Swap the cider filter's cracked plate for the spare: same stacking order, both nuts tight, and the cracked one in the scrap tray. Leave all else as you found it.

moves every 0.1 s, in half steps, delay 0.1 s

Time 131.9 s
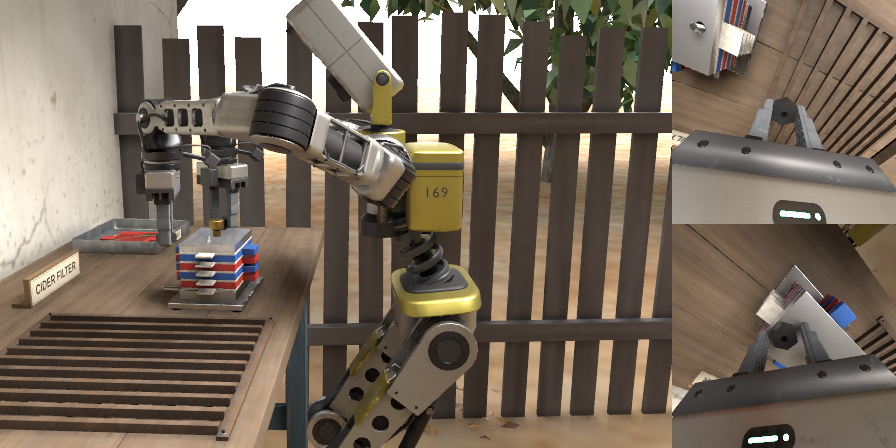C512 R439582618500600500582500443044e448523690 L423577558500600500512500401030e478520511

R500500500500394500500
R500500500500394500500e494516498
R500500500500392500500
R500498500500392500500
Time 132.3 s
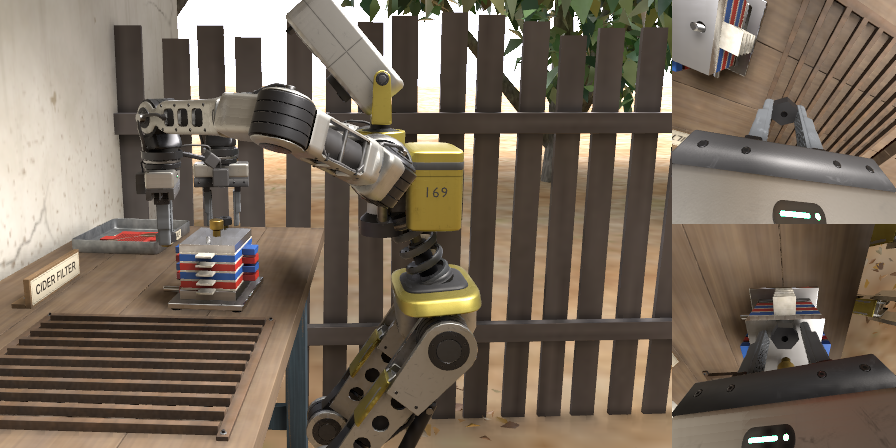C512 R439582618500600500598500521044e447527690 L423576558500600500512500401030e478520511

R500500500500392500500e496514498
R500500500500392502500
R502500500500392502500
R500500500500392500500
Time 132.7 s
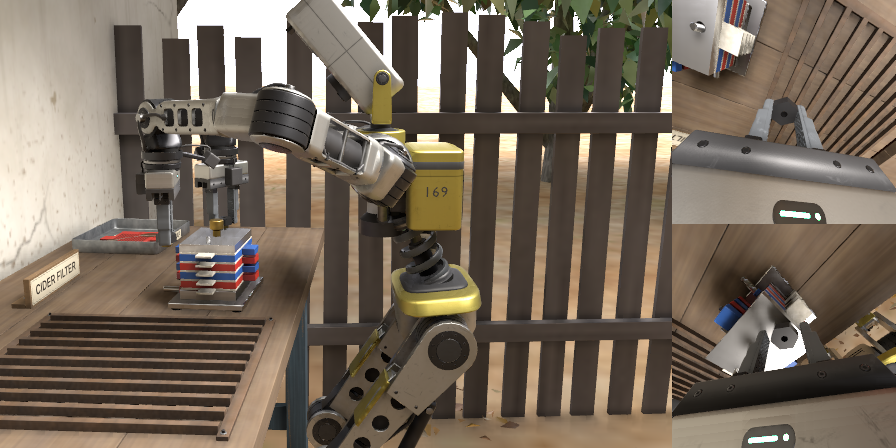C512 R439582618500600500551500586044e446531690 L423577557500600500512500401030e478520511

R500500500500392500500e498510498
R500500498500392500500
R500498500500394500500
R500500500500394500500
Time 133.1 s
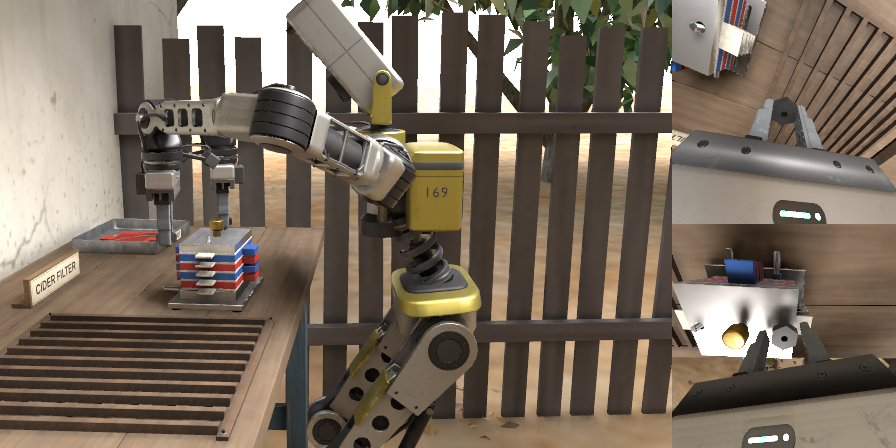C512 R439582618500600500472500596044e445534690 L423577557500600500512500401030e478520511

R500500500500400500500e498510498
R500500500500436500500
hold
hold
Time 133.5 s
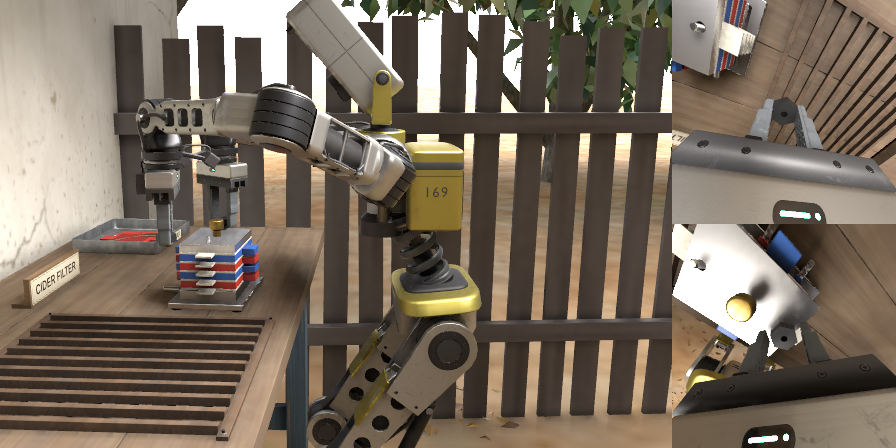C512 R439582618500600500424500565044e444536690 L423577557500600500512500401030e478520511

hold
R500500500500500500460
R500500500500500500460
R500500500500500500460
R500500500500500500490
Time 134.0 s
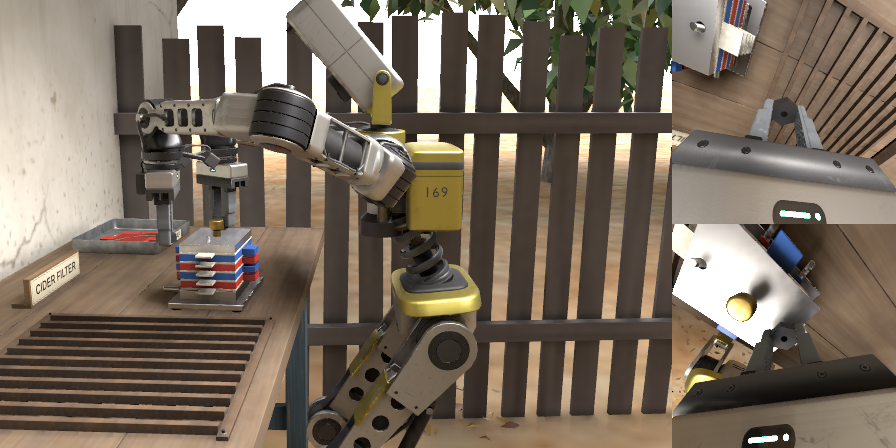C512 R439582618500600500424500565031e444536690 L423577557500600500512500401030e478520511

R500500500500524500490
R500500500500566500490
R500500500500594500500e504482502
R500500500500602500500
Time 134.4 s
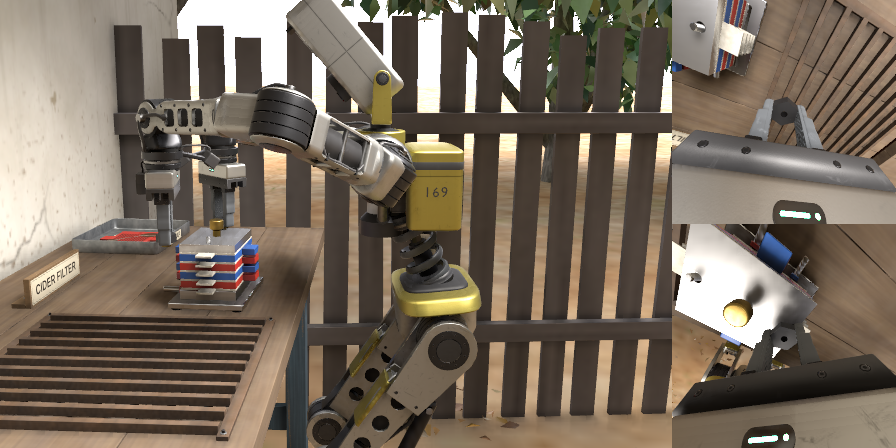C512 R439582618500600500441500581031e444536690 L423577558500600500512500401030e478520511

R500500500500602500500
R500500500500602500500
R500500500500604500500e502486498
R500500498500604500500
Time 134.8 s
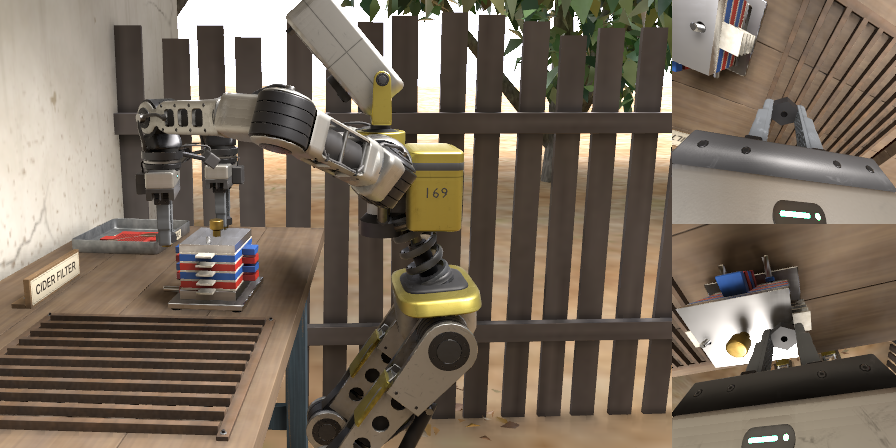C512 R439582618500600500514500599031e445533690 L423577558500600500512500401030e478520511

R500500498500602500500e504482500
R500500498500602500500
R500500498500604500500
R500500498500604500500e506480500
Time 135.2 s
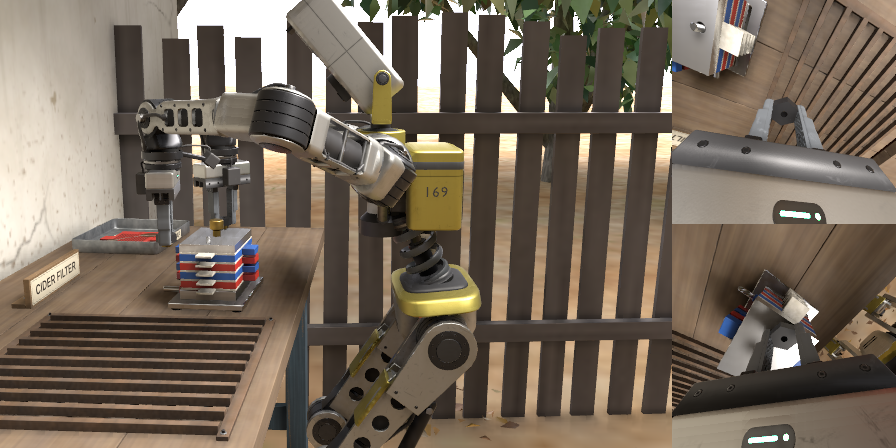C512 R439582618500600500580500560031e446530690 L423577558500600500512500401030e478520511

R500500498500604500500
R500500498500602500500
R498500498500602500500
R498500498500604500500e506480498
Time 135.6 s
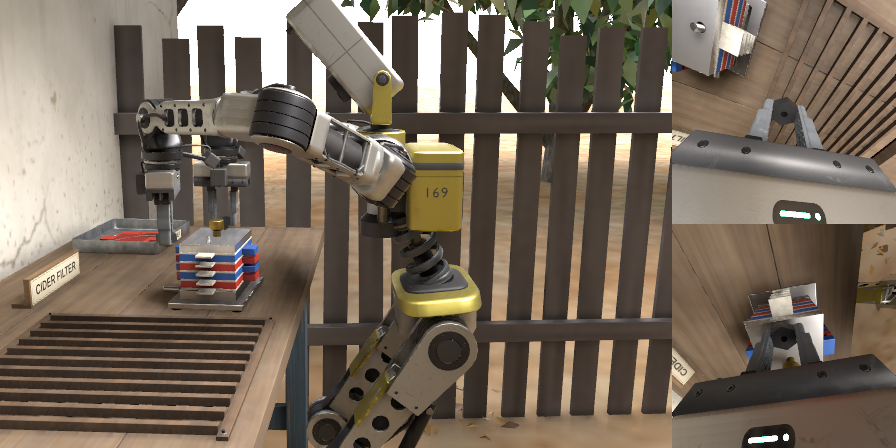C512 R439582618500600500599500486031e447526690 L423577558500600500512500401030e478520511

R498500498500604500500
R498500498500604500500e508476496
R498500498500604500500
R498500498500602500500
